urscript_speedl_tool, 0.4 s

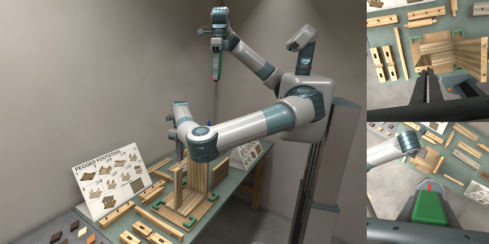R 155 97 1003, -1 100 -1, 30 1 95, 42. L -12 501 958, 0 100 -1, 60 1 80, 6. Base. Camera 823, 0 31 95, 100 -1 0

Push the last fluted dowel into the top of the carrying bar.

speedl(in_tool([0.000, 0.000, 0.000, 0.00, 0.00, 0.00]), a=5) # right
rq_move(192) # right
speedl(in_tool([-0.001, 0.001, 0.002, 0.00, 0.00, 0.00]), a=5) # left
rq_move(255) # left
set_base([0.000, 0.000, 0.000])
